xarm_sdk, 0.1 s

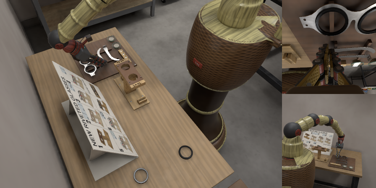R 573 -329 39, -61 4 -79, -6 -100 0, 0. Base. Camera 860 465 858, -34 -49 -80, -83 56 1
arm.set_servo_cartesian([573.5, -329.3, 39.4, 179.7, 37.8, -3.9])
arm.set_gripper_position(3)
base.move(0.0, 0.0, 0.0)

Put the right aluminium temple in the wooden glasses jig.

arm.set_servo_cartesian([574.9, -325.8, 64.0, 175.6, 37.9, -10.4])
arm.set_gripper_position(1)
base.move(0.0, 0.2, 0.0)
